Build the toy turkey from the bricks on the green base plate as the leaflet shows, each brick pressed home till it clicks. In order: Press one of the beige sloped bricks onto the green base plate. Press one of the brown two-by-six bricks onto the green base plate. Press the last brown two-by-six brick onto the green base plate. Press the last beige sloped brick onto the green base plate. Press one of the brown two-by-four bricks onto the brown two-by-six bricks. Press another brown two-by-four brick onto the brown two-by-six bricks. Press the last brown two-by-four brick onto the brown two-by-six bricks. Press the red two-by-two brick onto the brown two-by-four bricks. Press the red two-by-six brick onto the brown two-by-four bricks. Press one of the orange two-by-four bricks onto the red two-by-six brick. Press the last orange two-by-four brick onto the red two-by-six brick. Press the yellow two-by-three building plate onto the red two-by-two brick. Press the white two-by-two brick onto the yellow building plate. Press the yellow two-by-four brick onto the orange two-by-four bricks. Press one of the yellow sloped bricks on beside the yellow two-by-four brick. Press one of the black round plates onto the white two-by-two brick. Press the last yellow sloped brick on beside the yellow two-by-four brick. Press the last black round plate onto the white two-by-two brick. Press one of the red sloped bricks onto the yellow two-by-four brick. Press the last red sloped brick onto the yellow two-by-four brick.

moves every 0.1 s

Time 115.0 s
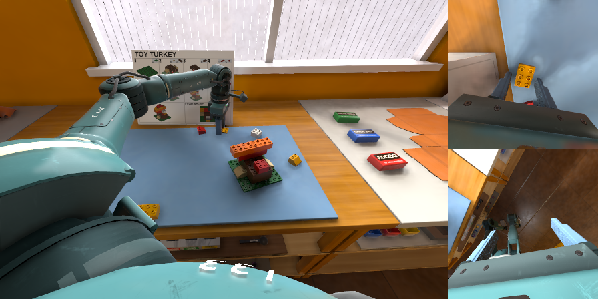C541 R611530241500600500579500439110e599487169 L493598392500600500476500403048e438541340 E538541

L500500500500500500460
L500500500500500500460
L500500500500500500460
L500500500500500500465
hold
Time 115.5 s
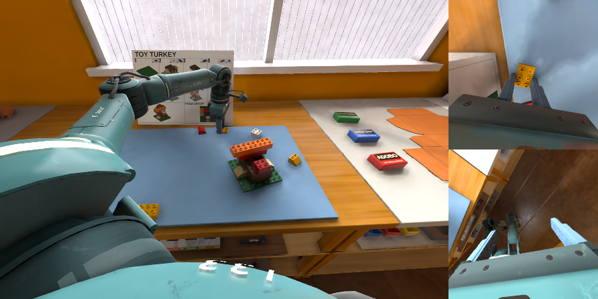C541 R611530241500600500579500439110e599487169 L493598392500600500476500403030e438541340 E538541

hold
L500498500
L500488500
L501477499
L502466497
L503460494
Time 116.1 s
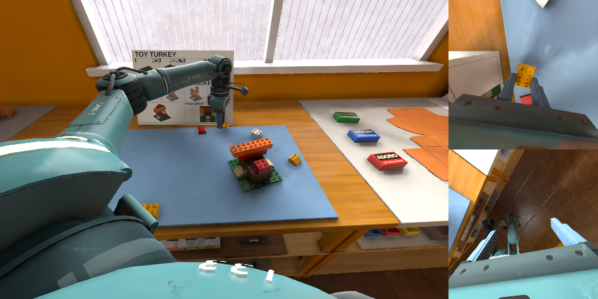C541 R611530241500600500579500439110e599487169 L493592392500600500476500403030e438538340 E538541

L509462481500505501500e496483498
L516469467500512501500
L522479454499520500500
L525486446499526500500
L527490442499530500500
